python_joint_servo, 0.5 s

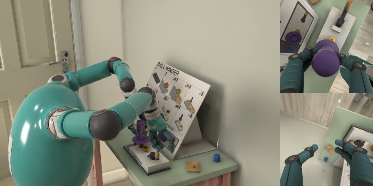R joints 106 99 -83 131 -87 79 117, 390 -322 1068, 30 -7 -95, -44 87 -21, 44, tips 0 -31 146, 12 30 147, -12 30 147. L joints 104 41 -76 117 -92 72 -50, 370 -51 1018, 17 -26 -95, -87 -50 -2, 33, tips 0 26 145, 12 -24 146, -12 -25 147. Torso joints 480. Base. Camera -35 -1433 1722, 27 90 -33, 96 -29 -3
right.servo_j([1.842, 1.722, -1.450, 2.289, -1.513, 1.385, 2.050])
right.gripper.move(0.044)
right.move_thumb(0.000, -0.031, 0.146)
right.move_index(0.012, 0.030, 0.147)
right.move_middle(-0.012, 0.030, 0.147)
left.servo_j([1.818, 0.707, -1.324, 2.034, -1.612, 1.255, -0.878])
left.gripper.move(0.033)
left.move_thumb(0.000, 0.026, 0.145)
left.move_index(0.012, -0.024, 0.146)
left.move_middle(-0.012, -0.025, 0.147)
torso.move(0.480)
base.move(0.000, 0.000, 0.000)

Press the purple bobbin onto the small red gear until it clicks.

left.servo_j([1.797, 0.702, -1.341, 2.040, -1.645, 1.242, -0.870])
left.gripper.move(0.018)
left.move_thumb(0.000, 0.004, 0.137)
left.move_index(0.012, -0.005, 0.140)
left.move_middle(-0.012, -0.006, 0.141)
